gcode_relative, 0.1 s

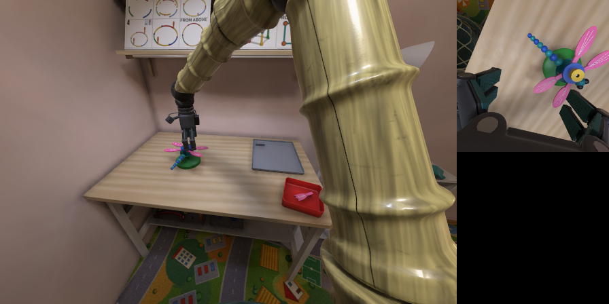R 773 -65 179, 1 0 -100, 98 -18 1, 112. Base. Head -19 33. Camera 133 -29 532, 79 -27 -55, -32 -95 0

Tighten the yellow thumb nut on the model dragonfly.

G91 G1 X-1.8 Y0.0 Z-0.3
